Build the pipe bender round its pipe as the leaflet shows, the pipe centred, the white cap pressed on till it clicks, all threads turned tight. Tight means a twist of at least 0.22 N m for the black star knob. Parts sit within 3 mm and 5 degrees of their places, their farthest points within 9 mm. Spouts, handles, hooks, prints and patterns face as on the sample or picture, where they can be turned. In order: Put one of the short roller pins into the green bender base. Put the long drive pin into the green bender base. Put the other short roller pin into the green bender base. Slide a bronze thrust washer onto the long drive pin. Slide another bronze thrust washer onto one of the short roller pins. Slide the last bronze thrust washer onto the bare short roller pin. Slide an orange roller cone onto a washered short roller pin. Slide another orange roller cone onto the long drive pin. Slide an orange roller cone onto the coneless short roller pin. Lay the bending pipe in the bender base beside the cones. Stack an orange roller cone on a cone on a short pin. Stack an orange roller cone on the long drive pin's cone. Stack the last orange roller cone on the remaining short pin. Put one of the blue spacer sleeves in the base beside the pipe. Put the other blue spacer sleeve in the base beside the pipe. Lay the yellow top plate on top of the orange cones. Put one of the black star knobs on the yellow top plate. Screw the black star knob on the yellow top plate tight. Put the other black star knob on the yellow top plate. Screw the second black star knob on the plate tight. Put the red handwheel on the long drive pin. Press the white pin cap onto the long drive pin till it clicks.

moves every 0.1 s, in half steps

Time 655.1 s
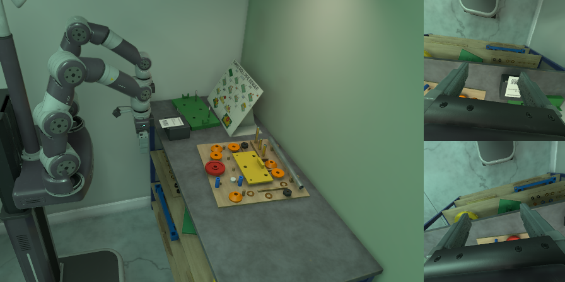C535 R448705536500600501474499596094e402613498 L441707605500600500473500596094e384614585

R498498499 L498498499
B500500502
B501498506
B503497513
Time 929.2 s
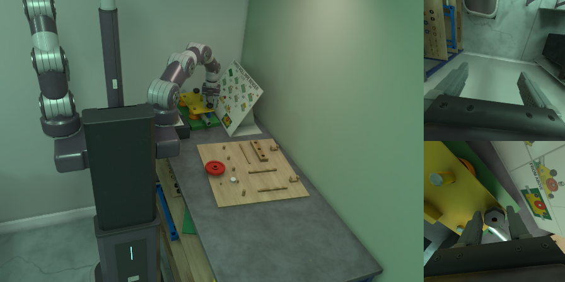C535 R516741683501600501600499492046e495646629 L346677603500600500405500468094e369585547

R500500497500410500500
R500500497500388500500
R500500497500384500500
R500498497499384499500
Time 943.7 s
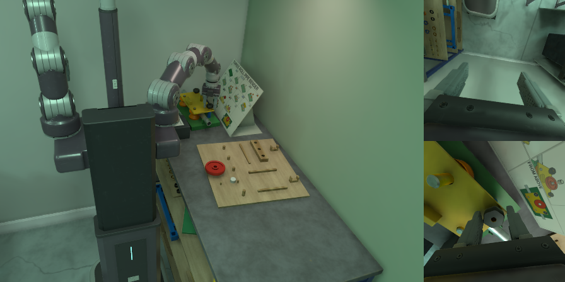C535 R516741683501600501599500485046e495647628 L346677603500600500405500468094e369585547

R499498499500450500500
R499498499500408500500
R499496496500388500500
R499496496500384500500
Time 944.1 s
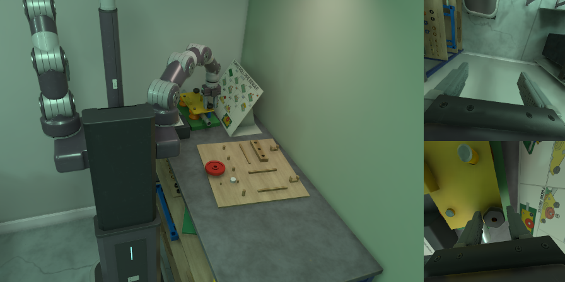C535 R516741683500600501588499547046e495647628 L346677603500600500405500468094e369585547

R500496497500382500500
R499498499500384500500
R499498499499382499500
R497498497499382499500
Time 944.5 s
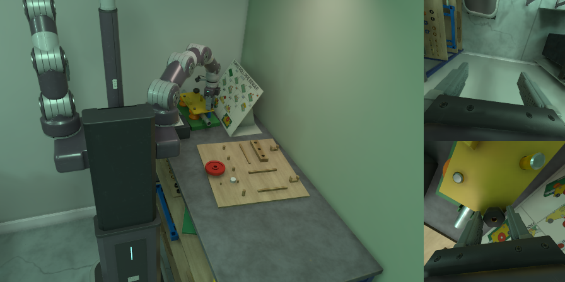C535 R516741683501600501534499594046e495647629 L346677603500600500405500468094e369585547

R499498496500384500500
R499496496500386500500
R500496497500384500500
R499496499500384500500
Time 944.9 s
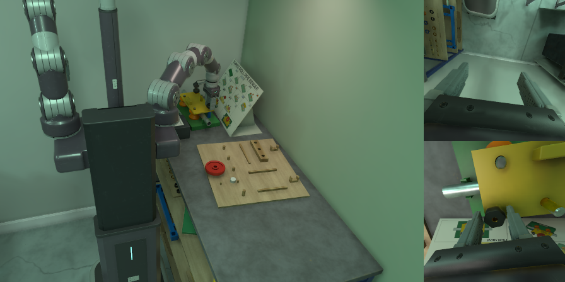C535 R516741683501600501445499583046e495646628 L346677603500600500405500468094e369585547

R499498499499384499500
R499498499499382499500
R499498496499382499500
R499498496500384500500
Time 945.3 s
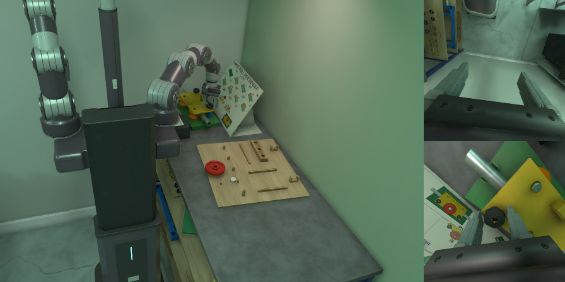C535 R516741683501600501403501524046e495647629 L346677603500600500405500468094e369585547

R499496496500386500500
R500496497500384500500
R499496499499382499500
R499498499499384499500
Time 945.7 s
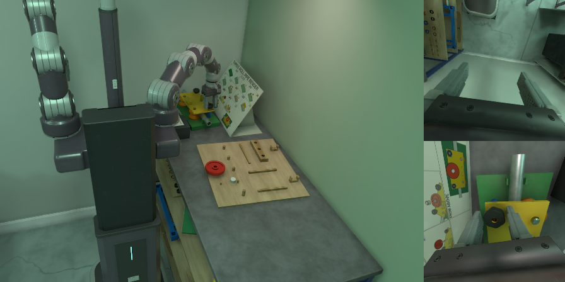C535 R516741683501600501416501445046e495647628 L346677603500600500405500468094e369585547

R497498497500384500500
R499498496500384500500
R500496497500382500500
R500496497499382499500
